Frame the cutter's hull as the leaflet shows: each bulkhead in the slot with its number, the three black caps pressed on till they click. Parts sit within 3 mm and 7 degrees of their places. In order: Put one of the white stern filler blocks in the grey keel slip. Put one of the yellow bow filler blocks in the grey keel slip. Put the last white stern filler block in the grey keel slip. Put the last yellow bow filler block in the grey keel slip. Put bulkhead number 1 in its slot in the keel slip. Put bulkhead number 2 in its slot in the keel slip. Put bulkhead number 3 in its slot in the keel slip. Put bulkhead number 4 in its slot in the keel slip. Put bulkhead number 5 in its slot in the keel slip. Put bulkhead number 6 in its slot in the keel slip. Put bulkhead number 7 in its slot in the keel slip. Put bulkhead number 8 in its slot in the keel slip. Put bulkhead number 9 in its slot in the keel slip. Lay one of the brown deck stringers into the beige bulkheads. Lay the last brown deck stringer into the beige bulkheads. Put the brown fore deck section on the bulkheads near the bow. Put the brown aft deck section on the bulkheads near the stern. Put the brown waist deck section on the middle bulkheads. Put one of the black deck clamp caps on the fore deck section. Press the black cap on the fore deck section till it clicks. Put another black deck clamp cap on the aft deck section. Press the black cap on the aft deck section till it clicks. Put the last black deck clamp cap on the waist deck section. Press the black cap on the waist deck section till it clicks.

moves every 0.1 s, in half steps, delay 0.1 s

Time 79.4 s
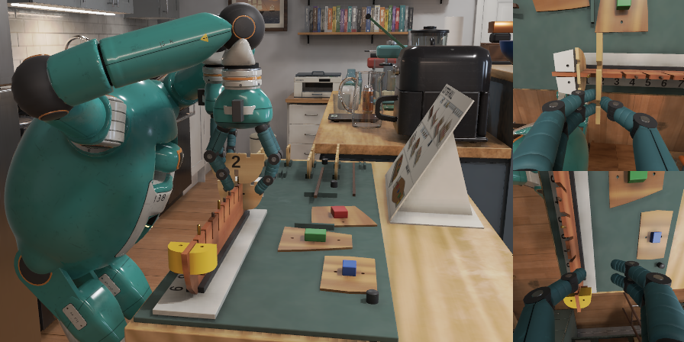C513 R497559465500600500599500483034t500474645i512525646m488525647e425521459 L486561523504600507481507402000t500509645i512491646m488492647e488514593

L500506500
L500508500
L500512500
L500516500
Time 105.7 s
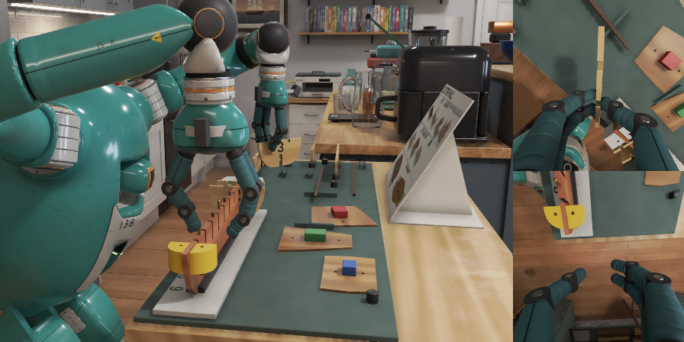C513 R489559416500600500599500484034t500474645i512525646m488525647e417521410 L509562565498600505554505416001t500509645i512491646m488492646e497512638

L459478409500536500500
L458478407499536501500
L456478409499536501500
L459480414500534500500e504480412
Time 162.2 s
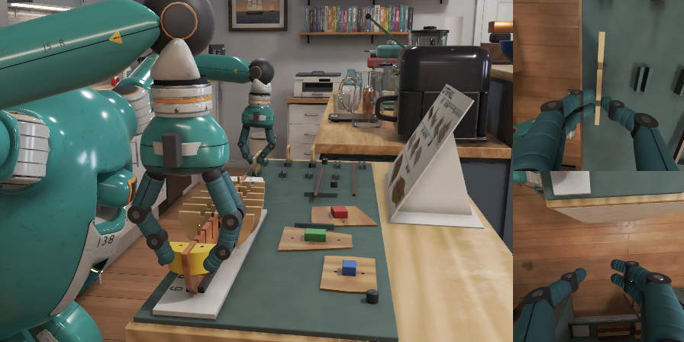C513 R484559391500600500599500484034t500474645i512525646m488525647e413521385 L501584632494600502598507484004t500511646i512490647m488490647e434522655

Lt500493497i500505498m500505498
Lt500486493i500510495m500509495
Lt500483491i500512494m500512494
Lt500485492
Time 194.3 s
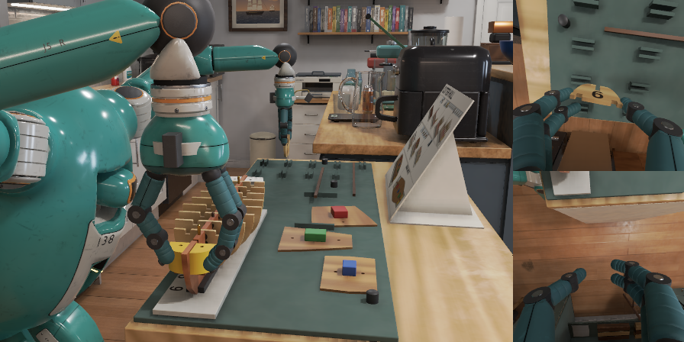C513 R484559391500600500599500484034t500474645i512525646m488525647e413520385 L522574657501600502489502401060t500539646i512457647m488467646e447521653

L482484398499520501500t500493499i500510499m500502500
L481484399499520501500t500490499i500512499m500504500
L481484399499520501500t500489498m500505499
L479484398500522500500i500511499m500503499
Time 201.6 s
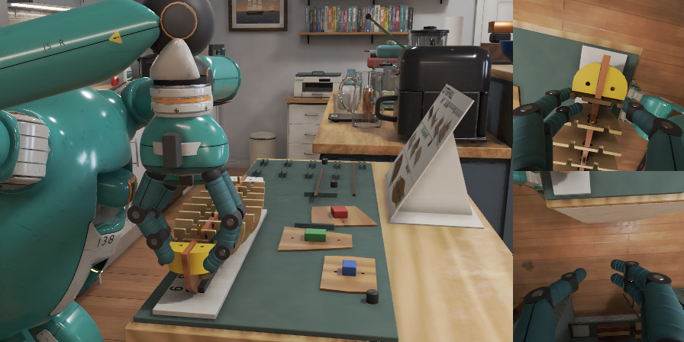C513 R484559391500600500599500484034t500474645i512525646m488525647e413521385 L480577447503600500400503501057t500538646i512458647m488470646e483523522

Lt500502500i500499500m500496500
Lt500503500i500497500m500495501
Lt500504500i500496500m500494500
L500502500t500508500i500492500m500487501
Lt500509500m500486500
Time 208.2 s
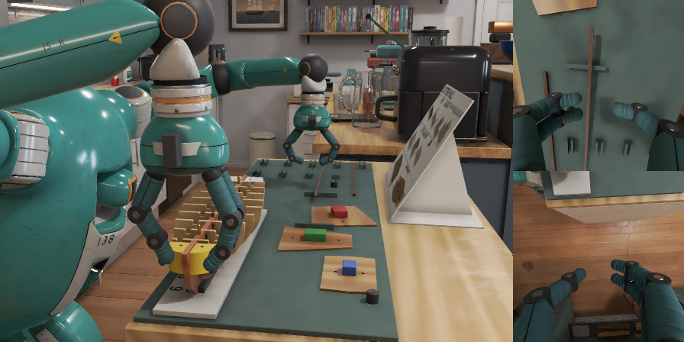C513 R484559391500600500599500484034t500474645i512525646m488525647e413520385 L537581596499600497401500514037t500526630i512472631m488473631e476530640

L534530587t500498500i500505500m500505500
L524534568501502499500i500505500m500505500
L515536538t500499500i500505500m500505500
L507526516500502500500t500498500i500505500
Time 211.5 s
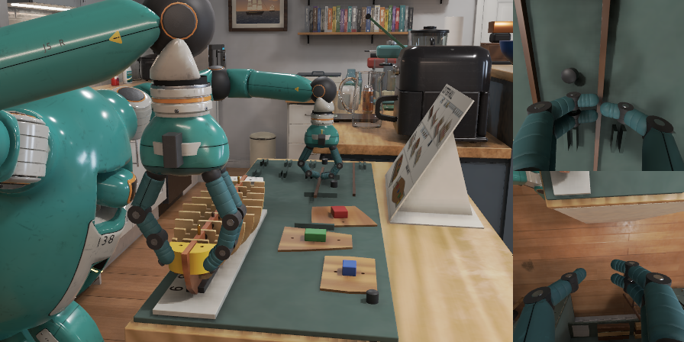C513 R484559391500600500599500484034t500474645i512525646m488525647e413521385 L545595616499600497401500516002t500511629i512492630m488492630e474533643

L471448444
L463456427
L456466417
L455470413
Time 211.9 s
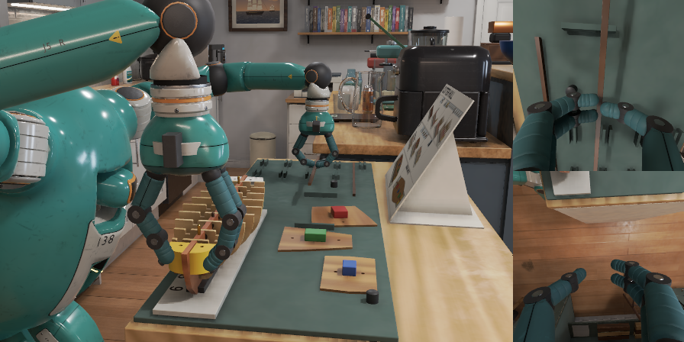C513 R484559391500600500599500484034t500474645i512525646m488525647e413520385 L539585606500600498401500516001t500511629i512492630m488492630e473530643

L456468412501500501500e514486486
L456470412
L455470413
L455470413
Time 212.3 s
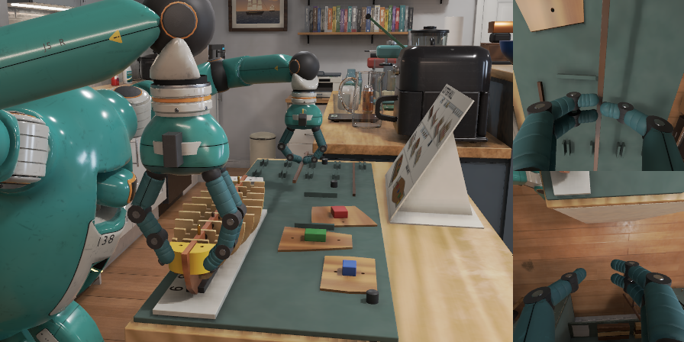C513 R484559391500600500599500484034t500474645i512525646m488525647e413520385 L530578586500600499401500516001t500511629i512492630m488492630e476527640

L456472412500500500500
L456474409
L455476410e540490455
L455478410e541486450
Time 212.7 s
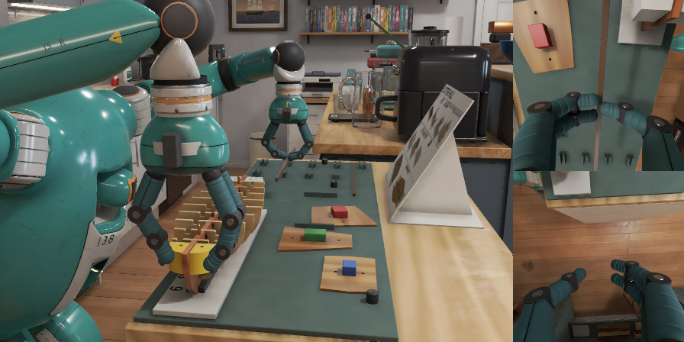C513 R484559391500600500599500484034t500474645i512525646m488525647e413520385 L520572567501600499401501516001t500511629i512492630m488492630e484526633

L455480410501500501500e542482443
L455482410e544484433
L455482410
L455484410
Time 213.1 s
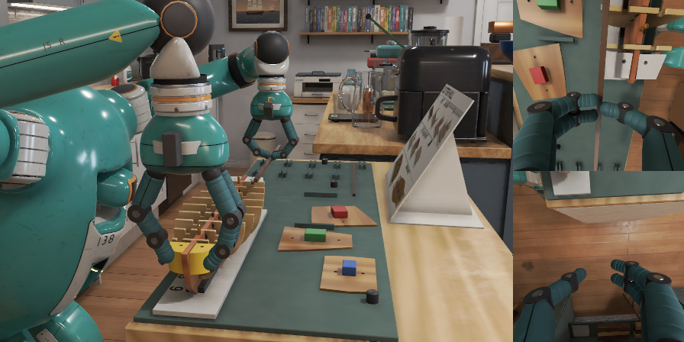C513 R484559391500600500599500484034t500474645i512525646m488525647e413520385 L509567547500600499401501516001t500511629i512492630m488492630e493523619

L458482413
L465488429500500500500
L473494446
L479498461
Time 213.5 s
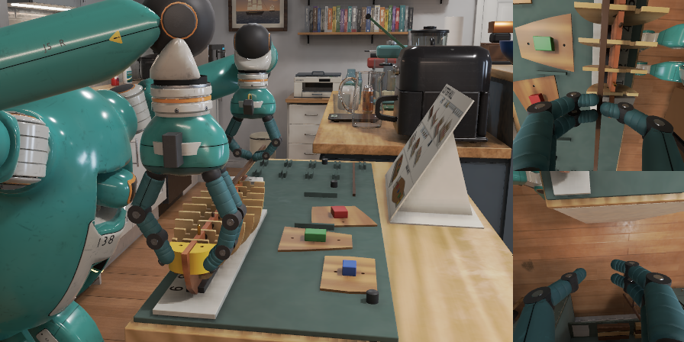C513 R484559391500600500599500484034t500474645i512525646m488525647e413521385 L500564529500600500401500516001t500511629i512492630m488492630e500520603

L484500466
L475502449e509490449
L463504427e508482428
L456506412e509488408
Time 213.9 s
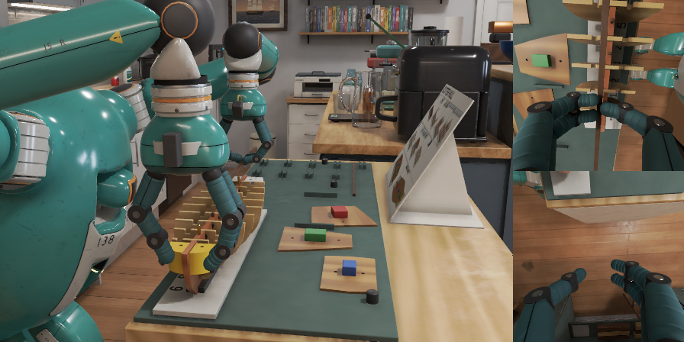C513 R484559391500600500599500484034t500474645i512525646m488525647e413520385 L495564519500600500401500516001t500511629i512492630m488492630e503519593

L455508410e505492404
L460516419500500500500
L466528433
L480534459
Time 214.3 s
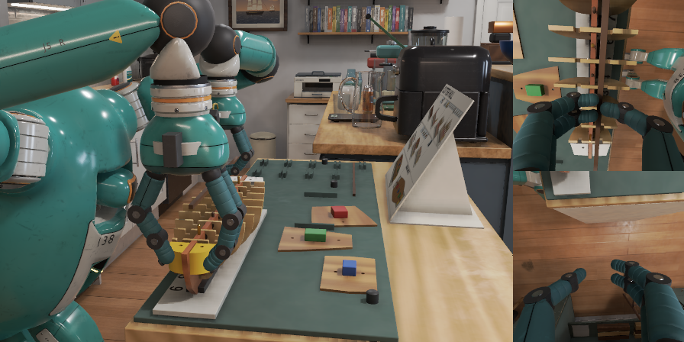C513 R484559391500600500599500484034t500474645i512525646m488525647e413520385 L486566501500600500401500516001t500511629i512492630m488492630e503516573

L492532483
L499520496
hold
hold
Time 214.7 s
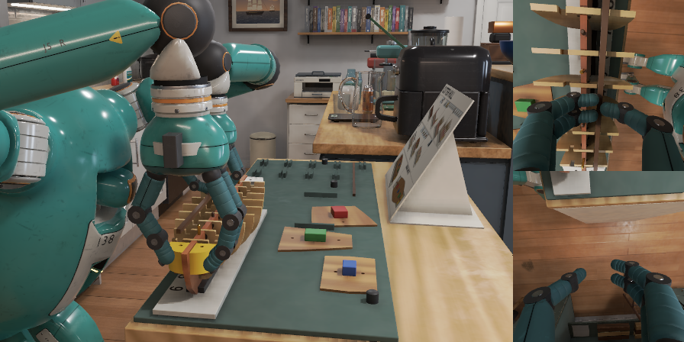C513 R484559391500600500599500484034t500474645i512525646m488525647e413520385 L483572495501600500401501516001t500511629i512492630m488492630e504519567

L500500500
hold
L499502501503500500500
L499504501506500500500
L500504500504500499500
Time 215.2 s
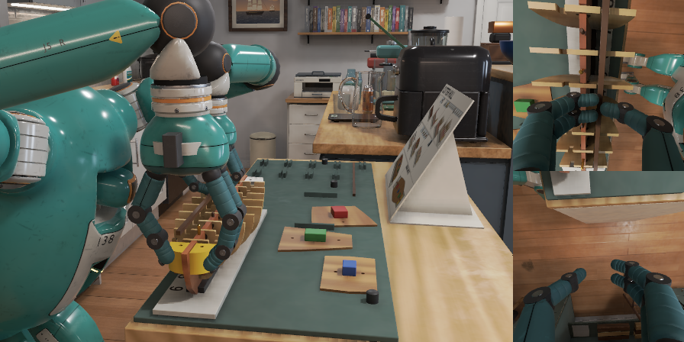C513 R484559391500600500599500484034t500474645i512525646m488525647e413520385 L483573495501600501401500516001t500511629i512492630m488492630e504519567

L500506500
L500506500
L500506500
L500506500
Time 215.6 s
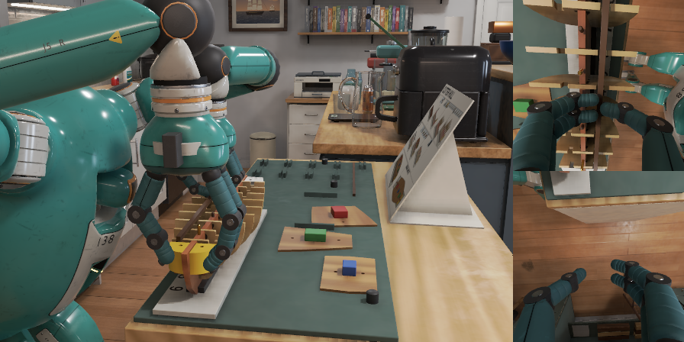C513 R484559391500600500599500484034t500474645i512525646m488525647e413520385 L483574495501600503401501516001t500511629i512492630m488492630e504520565

L500506500
L500504500
L500506500
L500508500497500500500
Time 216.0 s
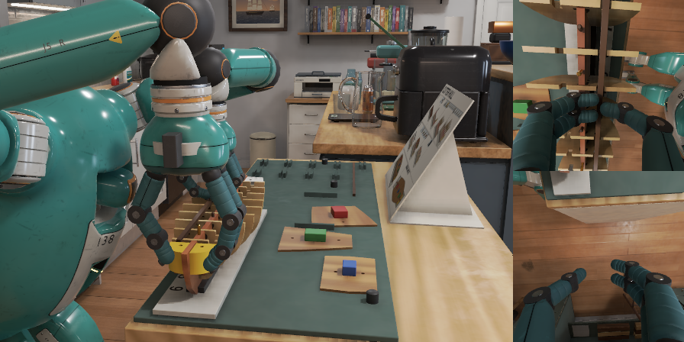C513 R484559391500600500599500484034t500474645i512525646m488525647e413520385 L483575495501600503401501516001t500511629i512492630m488492630e504520565

L500508500496500501500
hold
hold
hold
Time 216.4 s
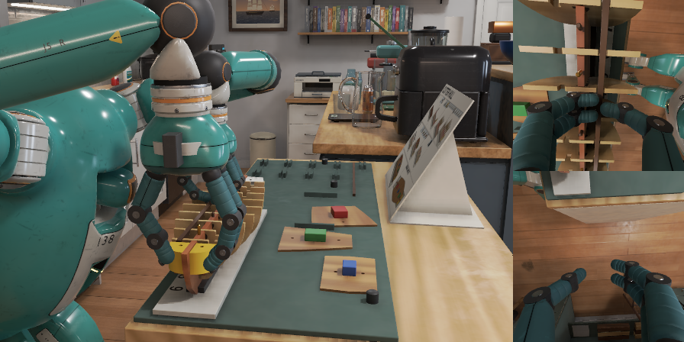C513 R484559391500600500599500484034t500474645i512525646m488525647e413520385 L483576495501600501401500516001t500511629i512492630m488492630e504522566

Lt500498499i500501499m500501499
Lt500501500i500501500m500501500
Lt500502500i500498500m500498500
Lt500503500i500497500m500497500
Lt500503500i500495500m500495500
hold
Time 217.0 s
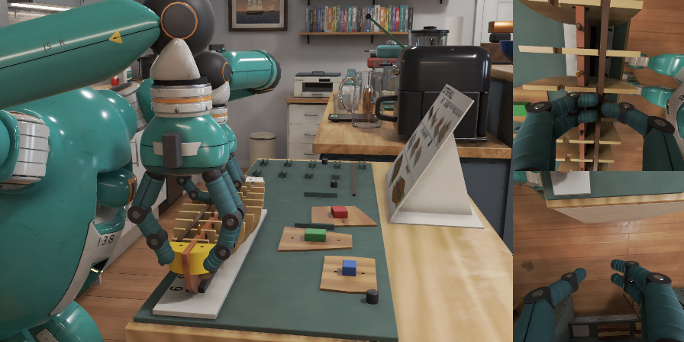C513 R484559391500600500599500484034t500474645i512525646m488525647e413520385 L483576495501600501401500516004t500512629i512491630m488491630e504522566

Lm500498500
hold
hold
hold
L501484501i500498501
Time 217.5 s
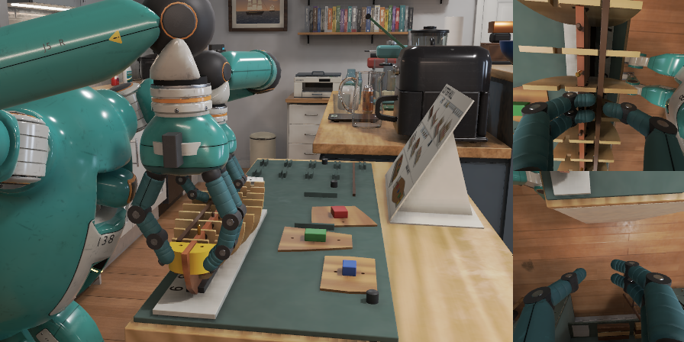C513 R484559391500600500599500484034t500474645i512525646m488525647e413520385 L483576495501600501401500516009t500514629i512488630m488488630e504521567

L503466503500498500500
L512448519500488500500m500499500
L526444539500472500500t500501500i500499500m500498500
L543462562500454500500
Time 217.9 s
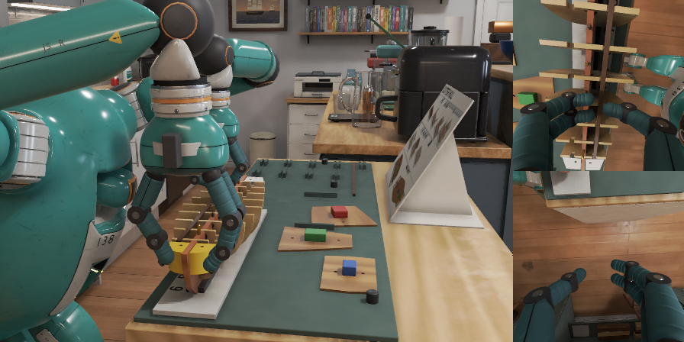C513 R484559391500600500599500484034t500474645i512525646m488525647e413520385 L485568498501600501400501509010t500514629i512487631m488488630e504518569

L555488580500440500500e494486589
L559502587500436500500
L559504587500434500500i500499500m500499501
L559506587501434499500
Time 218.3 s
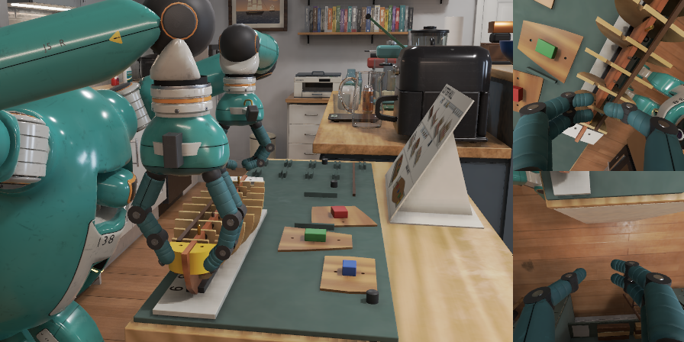C513 R484559391500600500599500484034t500474645i512525646m488525647e413521385 L497565515500600500406500466012t500515629i512486631m488486630e502515587

L559508587503434500500
L559508587501434501500
L559510587500436500500t500501501i500499500m500499500e470502573
L559514587501436499500
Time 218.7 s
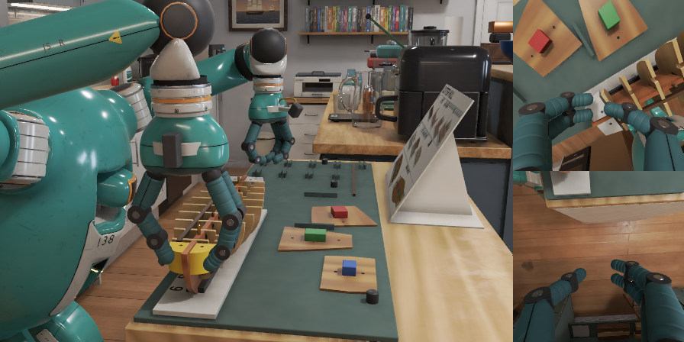C513 R484559391500600500599500484034t500474645i512525646m488525647e413520385 L510567534500600500435500424013t500515629i512485631m488486631e498517605

L559516585501436499500
L559520585500436500500
L559522585500436500500t500501500m500499500
L559522585501436499500
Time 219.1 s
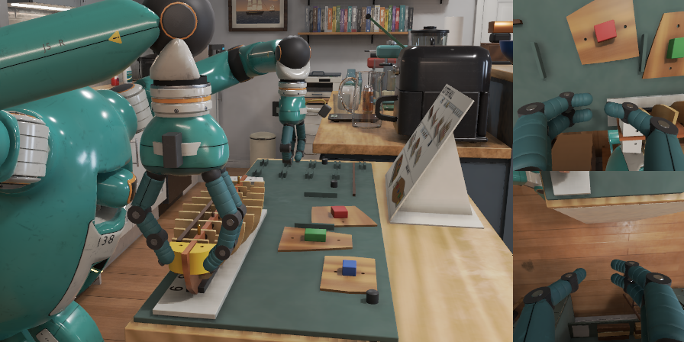C513 R484559391500600500599500484034t500474645i512525646m488525647e413521385 L523571553500600500478500402014t500516630i512485631m488485631e492519619

L559520585501436499500i500499500
L559522585501436499500e480506528
L559522585501436499500t500501500e483504522
L558520586500438500500
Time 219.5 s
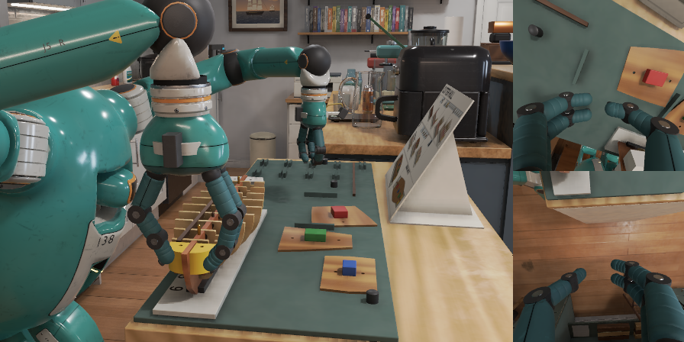C513 R484559391500600500599500484034t500474645i512525646m488525647e413520385 L536576572500600501527501404016t500517630i512484631m488484631e487522627

L558522586500436500500
L559522585501436499500
L559522585501436499500t500501500i500499500m500499500
L559522585501436499500
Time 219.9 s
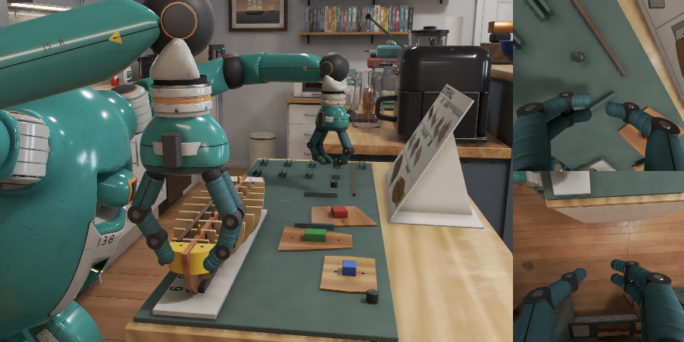C513 R484559391500600500599500484034t500474645i512525646m488525647e413520385 L549580591499600501569501428017t500518630i512484631m488484631e486524630

L558522583501438499500
L554520576501444499500
L546518564501452499500
L530514543501466499500
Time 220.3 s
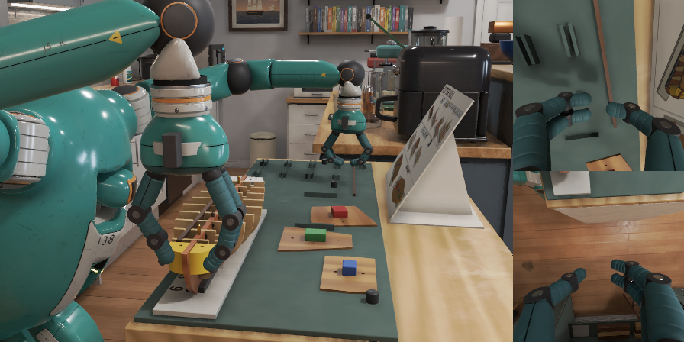C513 R484559391500600500599500484034t500474645i512525646m488525647e413520385 L562585608499600501594501465018t500518630i512483631m488483631e489528628

L519510526501480499500
L515508519501486499500
L514508520500486500500
L508506511
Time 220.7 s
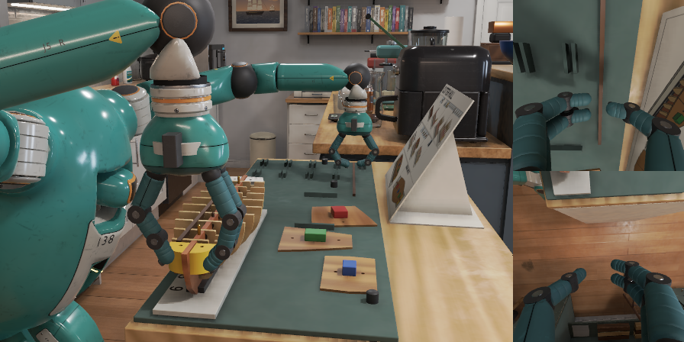C513 R484559391500600500599500484034t500474645i512525646m488525647e413520385 L566587615500600501598501481018t500518630i512483631m488483631e492530624

L503502503
L500498500501500499500
hold
L500500500
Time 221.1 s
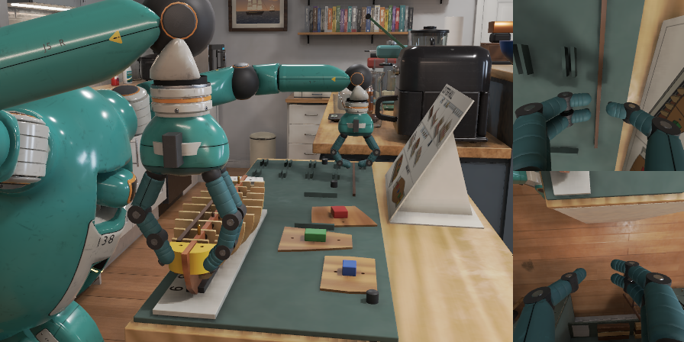C513 R484559391500600500599500484034t500474645i512525646m488525647e413520385 L567587616500600502599501484018t500518630i512483631m488483631e492531624

hold
B500504500
B500511500
B500519500
B500525500
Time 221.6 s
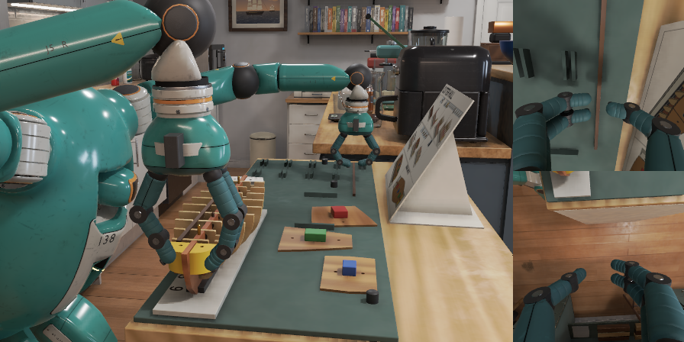C513 R485560393500600500599500484034t500474645i512525646m488525647e413520386 L567587618500600502599500484018t500518630i512483631m488483631e493531626

B500529500
B499532500
B499532500
B500531500
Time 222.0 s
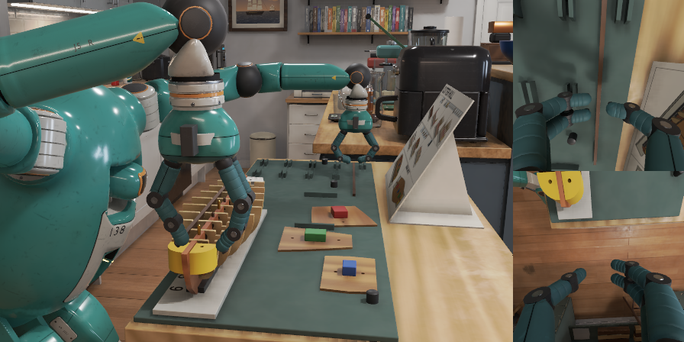C513 R487559406500600500599500484034t500474645i512525646m488525647e415520399 L569587631500600502599500484018t500518630i512483631m488483631e494531638

B500527500
B500522500
B500516500
B500509500
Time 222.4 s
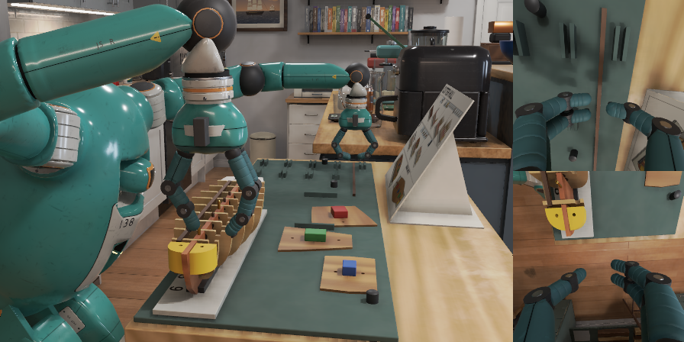C513 R489559418500600500599500484034t500474645i512525646m488525647e417520411 L571588643500600501599500484018t500518630i512483631m488483631e496531650

hold
hold
hold
hold
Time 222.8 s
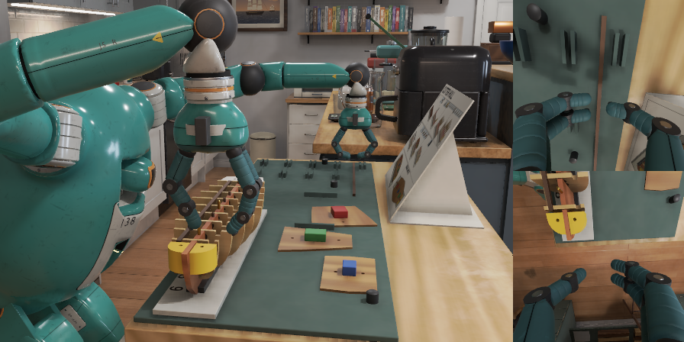C513 R489559419500600500599500484034t500474645i512525646m488525647e417520413 L571587644500600502599500484018t500518630i512483631m488483631e497531652

hold
hold
hold
L500508500
L501520501
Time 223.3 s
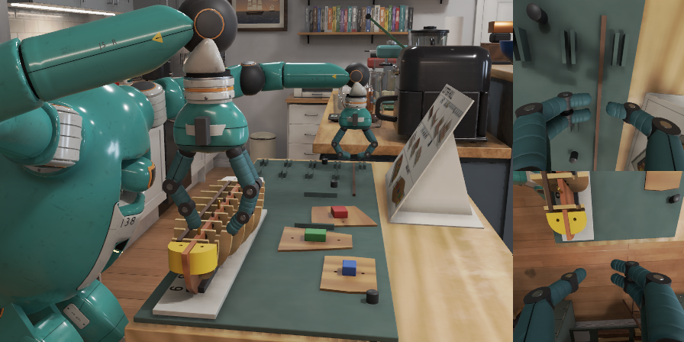C513 R489559419500600500599500484034t500474645i512525646m488525647e417520413 L571587644500600502599500484018t500518630i512483631m488483631e497531652

L500534503
L500544503t500499500i500501500
L501538501
L500524500
